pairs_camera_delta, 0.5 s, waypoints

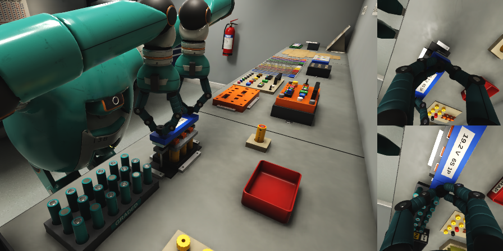R -67 2 524, -4 88 48, 100 7 -4, 13, tips 0 -15 144, 12 15 146, -12 14 145. L 5 -52 632, -4 88 47, 100 5 0, 13, tips 0 16 145, 12 -14 146, -12 -15 146. Base. Camera 383, 4 -88 -47

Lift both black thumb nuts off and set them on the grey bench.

R: position x=+1 y=-2 z=-1 rotation rx=+1.9 ry=-39.5 rz=-21.0 grip=-13 thumb thumb_x=+0 thumb_y=+22 thumb_z=-11 index index_x=+0 index_y=-16 index_z=-7 middle middle_x=+0 middle_y=-15 middle_z=-6 | L: position x=+0 y=-3 z=-2 rotation rx=+1.9 ry=-39.1 rz=-20.9 grip=-13 thumb thumb_x=+0 thumb_y=-16 thumb_z=-7 index index_x=+0 index_y=+12 index_z=-5 middle middle_x=+0 middle_y=+12 middle_z=-4 | base forward=+0 left=+0 turn_left=+0.0
